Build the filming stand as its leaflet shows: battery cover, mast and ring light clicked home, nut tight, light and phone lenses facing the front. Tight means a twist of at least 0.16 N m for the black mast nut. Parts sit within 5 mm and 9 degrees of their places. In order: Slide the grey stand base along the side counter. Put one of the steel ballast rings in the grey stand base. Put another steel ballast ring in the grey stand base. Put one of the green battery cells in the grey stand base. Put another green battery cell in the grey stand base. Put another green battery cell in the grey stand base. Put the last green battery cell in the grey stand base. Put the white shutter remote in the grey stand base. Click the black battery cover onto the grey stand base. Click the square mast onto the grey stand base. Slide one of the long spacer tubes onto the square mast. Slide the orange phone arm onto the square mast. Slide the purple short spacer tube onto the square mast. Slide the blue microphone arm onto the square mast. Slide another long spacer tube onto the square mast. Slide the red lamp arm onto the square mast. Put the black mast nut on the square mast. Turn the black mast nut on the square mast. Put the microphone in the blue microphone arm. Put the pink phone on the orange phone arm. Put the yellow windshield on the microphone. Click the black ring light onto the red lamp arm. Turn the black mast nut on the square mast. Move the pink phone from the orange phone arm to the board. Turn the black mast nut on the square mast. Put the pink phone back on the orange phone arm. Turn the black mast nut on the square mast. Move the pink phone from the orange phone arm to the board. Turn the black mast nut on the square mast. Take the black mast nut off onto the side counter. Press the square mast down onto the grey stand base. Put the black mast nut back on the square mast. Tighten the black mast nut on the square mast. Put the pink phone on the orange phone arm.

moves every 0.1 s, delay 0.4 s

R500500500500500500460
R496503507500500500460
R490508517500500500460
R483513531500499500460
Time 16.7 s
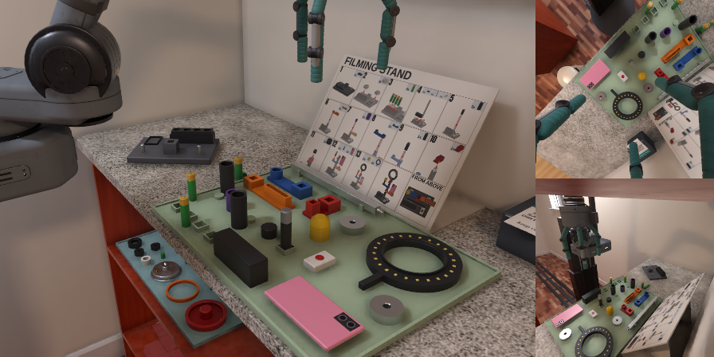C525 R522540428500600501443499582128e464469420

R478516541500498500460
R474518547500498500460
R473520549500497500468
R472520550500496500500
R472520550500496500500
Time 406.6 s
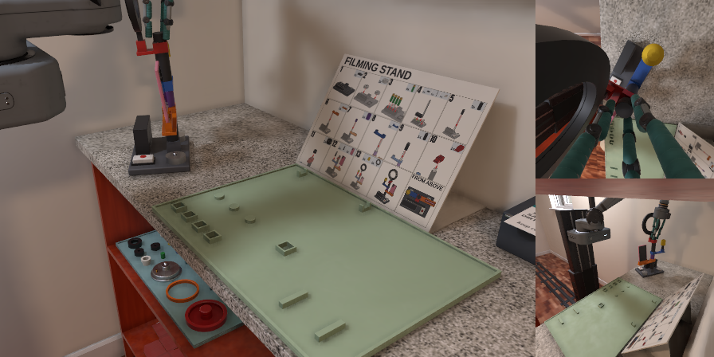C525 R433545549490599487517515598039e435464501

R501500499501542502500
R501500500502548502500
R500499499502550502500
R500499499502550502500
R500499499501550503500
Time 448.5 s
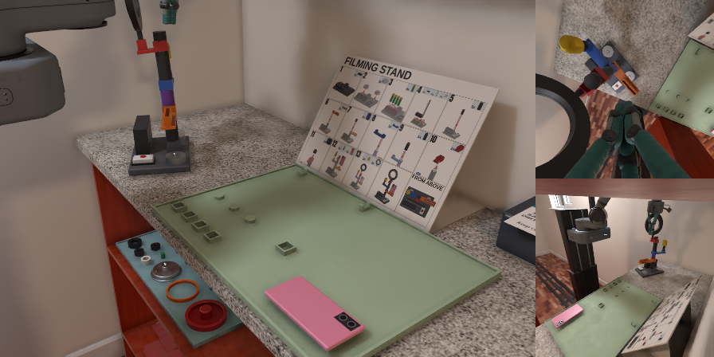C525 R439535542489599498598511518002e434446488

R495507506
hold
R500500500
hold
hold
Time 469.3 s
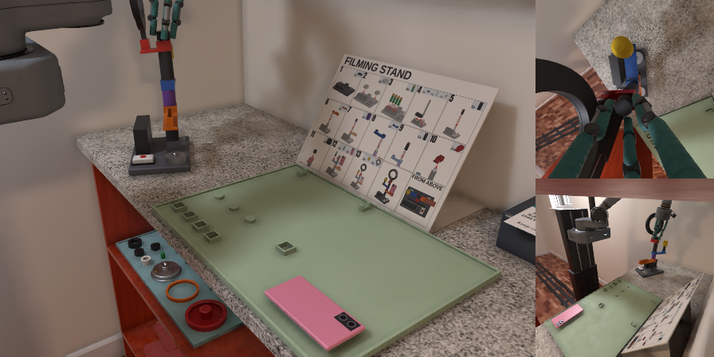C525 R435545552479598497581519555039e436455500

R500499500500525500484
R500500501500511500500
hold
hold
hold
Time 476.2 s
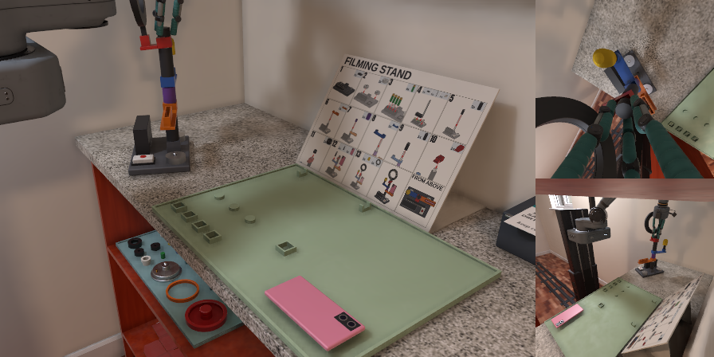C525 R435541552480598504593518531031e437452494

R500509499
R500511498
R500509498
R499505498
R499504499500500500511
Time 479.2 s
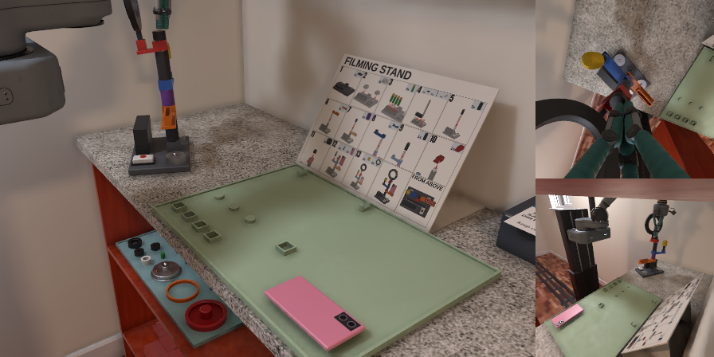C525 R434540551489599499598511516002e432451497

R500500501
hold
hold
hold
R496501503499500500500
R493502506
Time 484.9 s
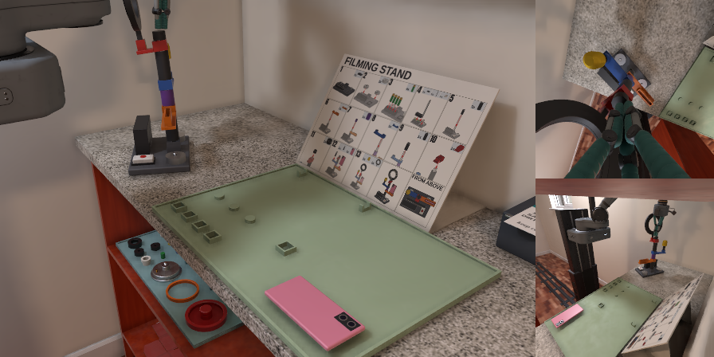C525 R434540552489599498598511517002e431451498

R494498505500501492500
R497499503500500495500
R500501501
R501506499500500500500
R501512499
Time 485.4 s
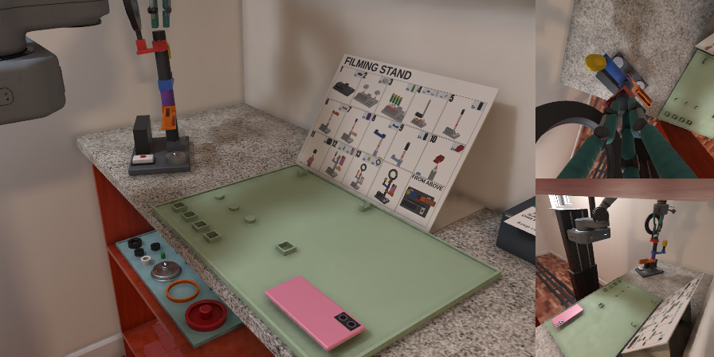C525 R431539554499600498599501516028e425450499

R501514500
R500513500
R500510499
R501505499
R501502500
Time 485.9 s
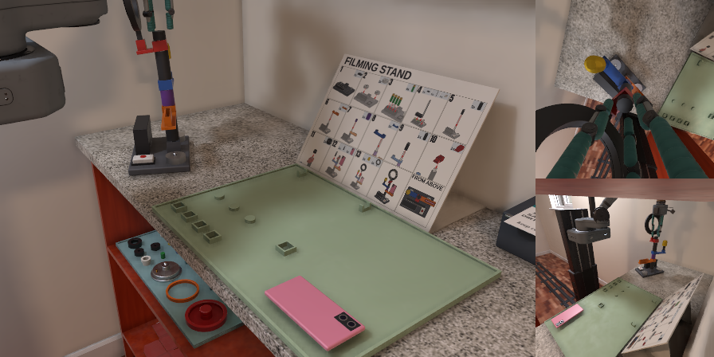C525 R432543554502600498599499516042e425451500

hold
hold
R500500500500500500481
hold
hold
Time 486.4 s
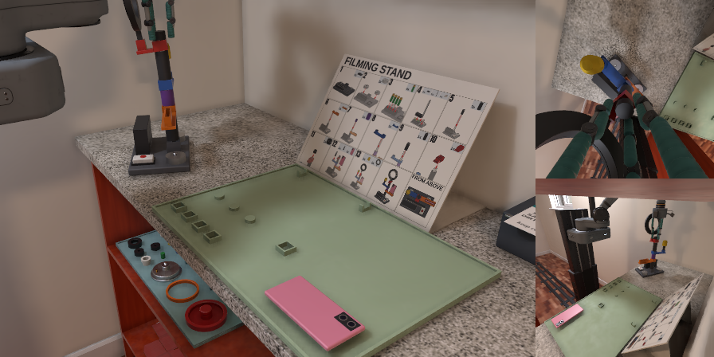C525 R432546554502600498599499516042e425452501

hold
hold
hold
R500500500500500501492
R502500498501500501500
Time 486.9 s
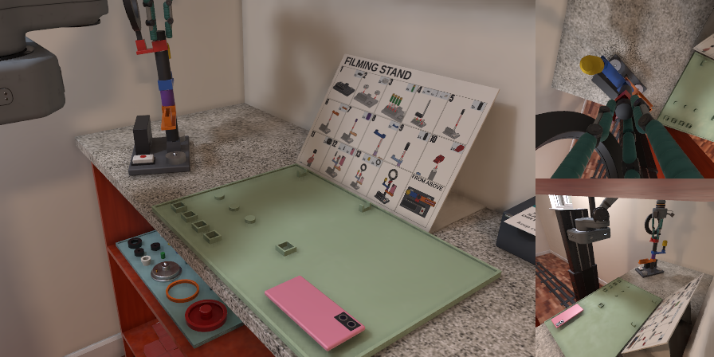C525 R432546554502600498599499516031e425452500

R504499497501500502500
R506499496501500503500
R507499497502500503500
R505496497
R502493498
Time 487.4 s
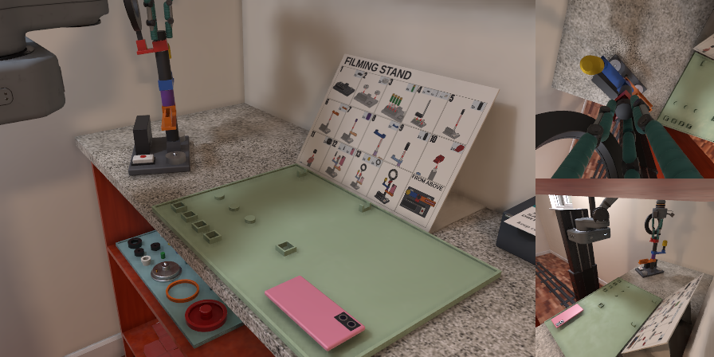C525 R432545553501600498599499516030e426451499

R500490500
R499487500500500501500
R500485500
R500486500
R499491499
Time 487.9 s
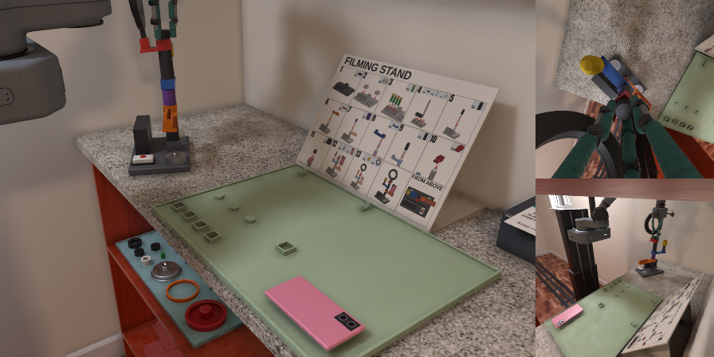C525 R435544552498600500599502516030e429450497

hold
hold
R500498500
hold
hold
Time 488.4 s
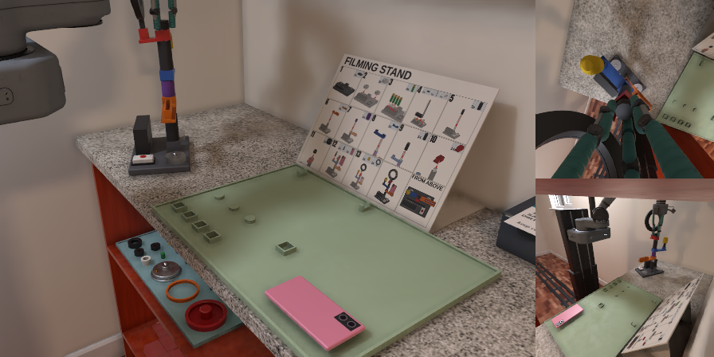C525 R435539552498600500599502516030e428449496

hold
R500496499
R500494499
R500493499
R500494500
R499495500
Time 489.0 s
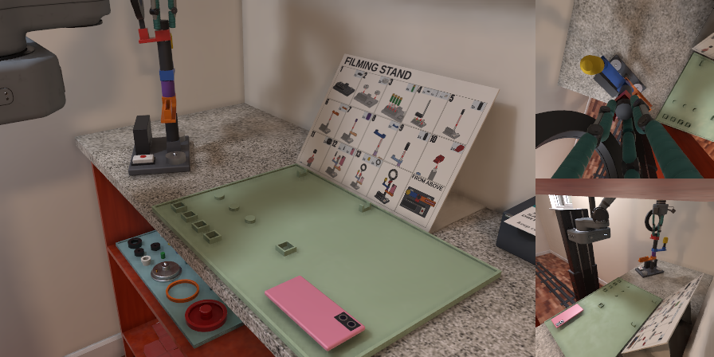C525 R435539552498600500599502516030e428449496

R499497499
hold
hold
hold
hold
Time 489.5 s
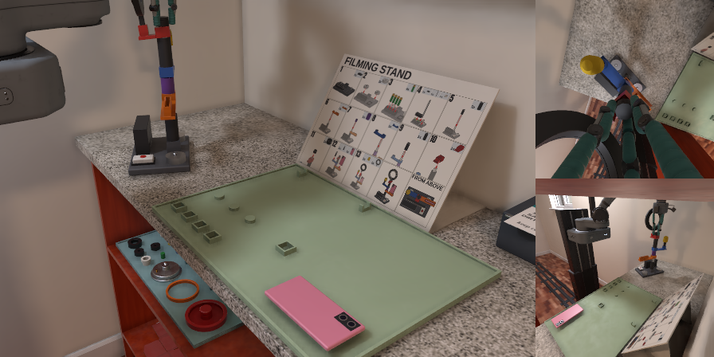C525 R435537552497600500599503516030e428449496

R501495500
R501491500
R501486500
R500484499
R499485499
R499487500
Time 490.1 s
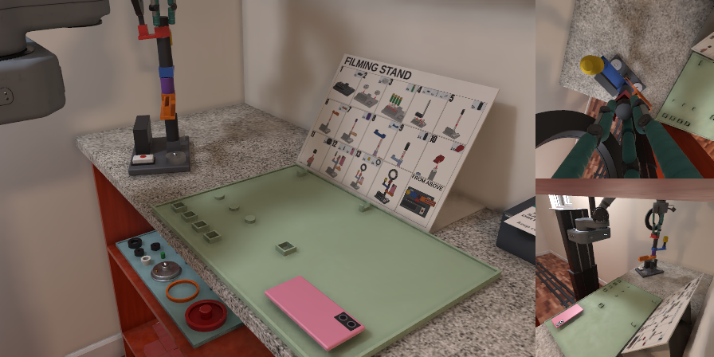C525 R435536552497600500599503516030e428449495

R499491500
R500497500
R500503499
R500508499
R500511499
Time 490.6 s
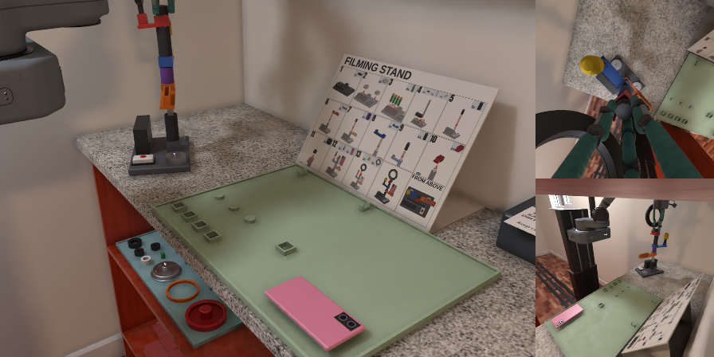C525 R435530552497600500599503516030e428448495

R500512499
R500510500
R500506499
R499502499
hold
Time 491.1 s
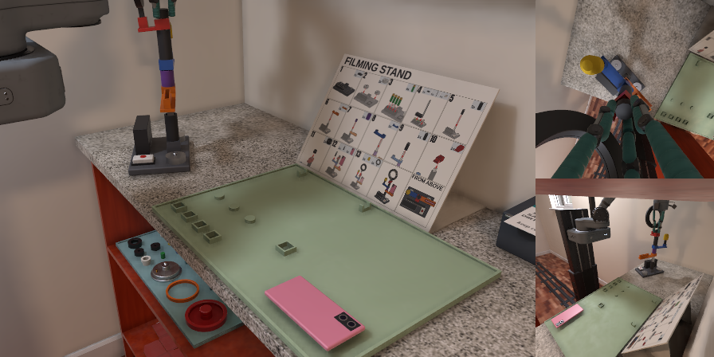C525 R435534552497600500599503516030e428449495

hold
hold
hold
R500498500
R500499500
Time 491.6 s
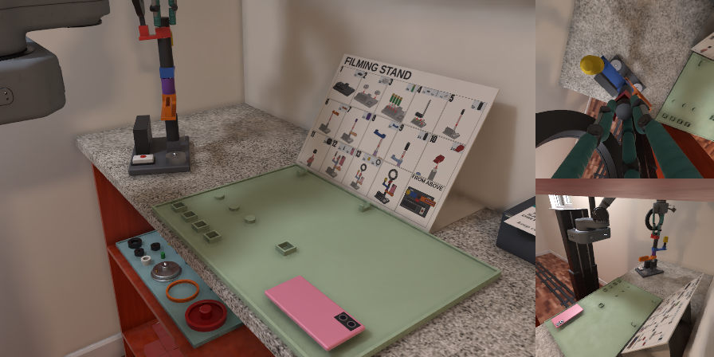C525 R435537552497600500599503516030e428449496

R500500499
R500500499
R500500499
R500500500
R500501500
R500500500
R500499499
hold
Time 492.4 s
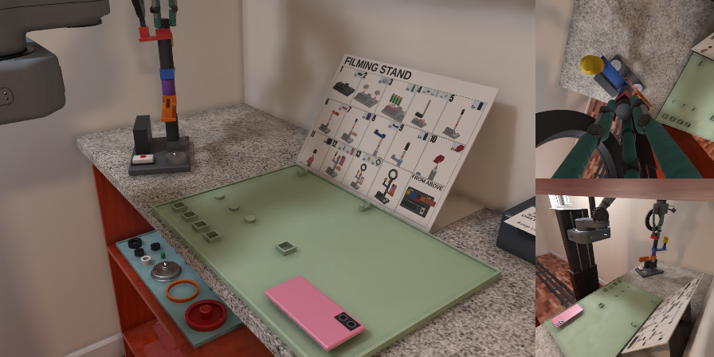C525 R435539552497600500599503516030e429449496

hold
hold
hold
R500501499
R500504499
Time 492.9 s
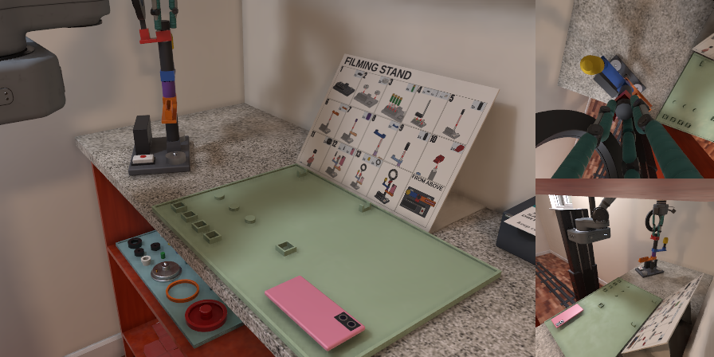C525 R435539552497600500599503516030e429449496

R499507499
R499508499
R499508499
R500506499
R500505499
R500505499
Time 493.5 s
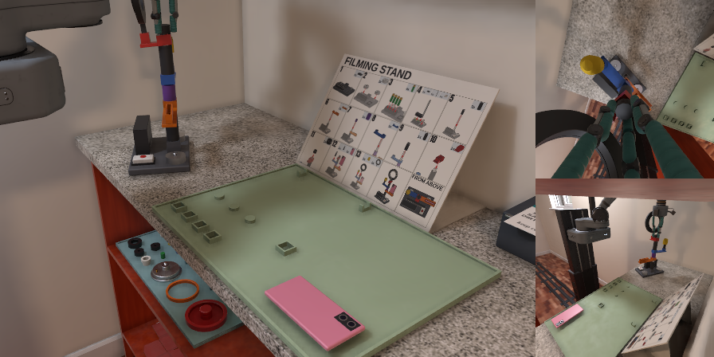C525 R435543552497600500599503516030e429450497

R499505499
R499508499
R500511500
R500513501
R500513500
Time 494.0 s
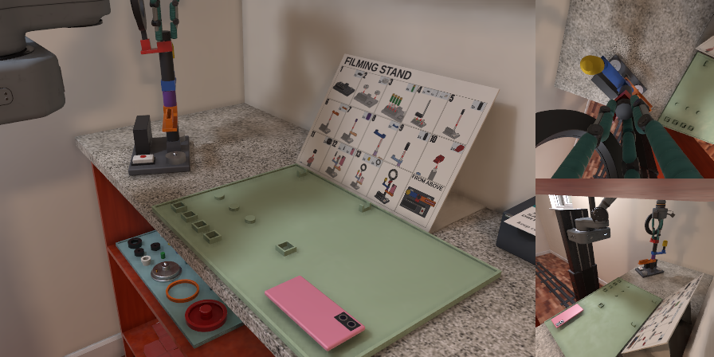C525 R435546552498600501599502516030e429451498

R500514499
hold
R500514500
hold
hold
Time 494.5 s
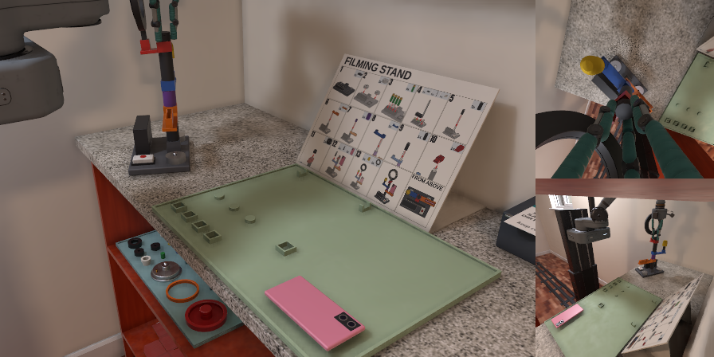C525 R435546552498600502599502516031e429451498

hold
R500509499
R500505499
R500502500
R500499499
R500497499
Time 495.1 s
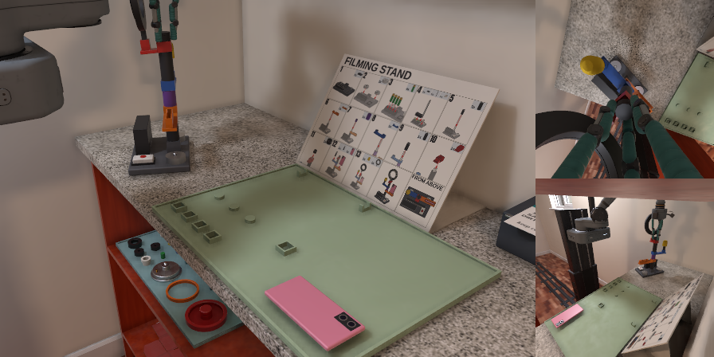C525 R435546552498600501599502516030e429451498

R500495499
R499495499
R499496499
hold
hold
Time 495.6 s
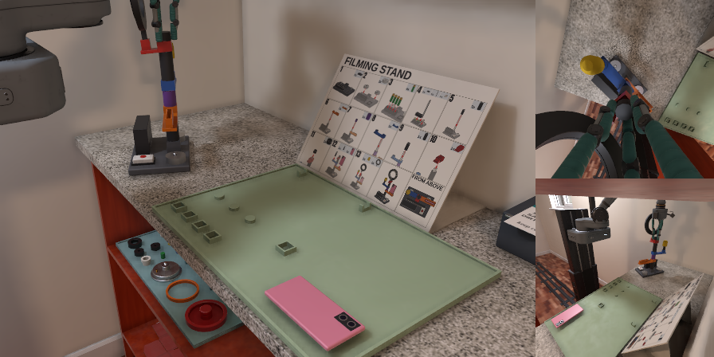C525 R435546552497600501599502516030e429451497

hold
hold
R499497498
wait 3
R500500498
R499502499
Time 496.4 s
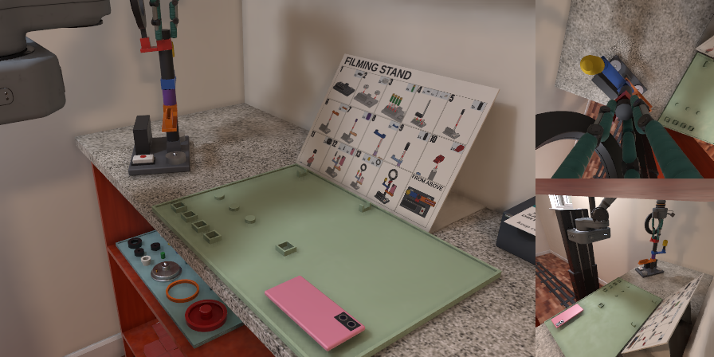C525 R435545552498600501599502516030e429450497

R496501501498500499500
R492499502497500498500
R492499502497500498500
R494501502498500498512
R497501500
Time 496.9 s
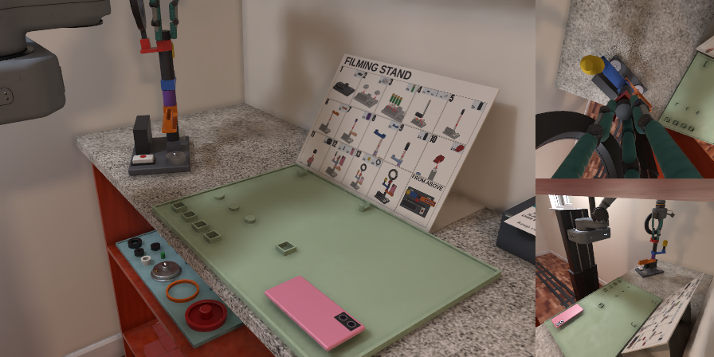C525 R434546552499600500599501516030e428451498

R499500499
hold
R500500500500500501500
R499497500500500503500
R499493500500500504500
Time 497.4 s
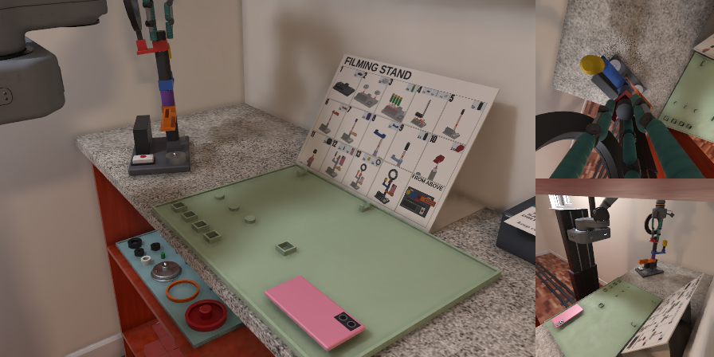C525 R432546553502600498599499516042e425451500

R500491500500500505500
R499490500500499506500
R499491501500499506500
R499493501500500505500
R499496500500500503500
